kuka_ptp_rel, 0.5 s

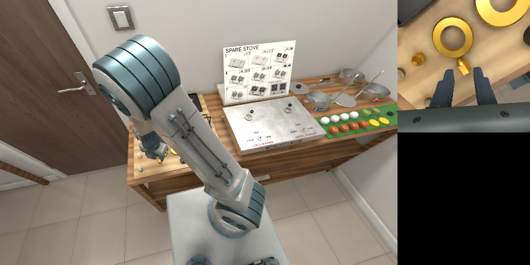R joints -51 31 -15 128 20 23 51, 366 241 53, 0 0 -100, -50 -86 0, 26. Torso joints 548. Base. Head -14 54. Camera -6 133 729, 57 -14 -81, -24 -97 0

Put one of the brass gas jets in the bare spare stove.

PTP_REL {A1 1.16, A2 3.05, A3 1.33, A4 -0.10, A5 2.74, A6 -2.85, A7 1.39}
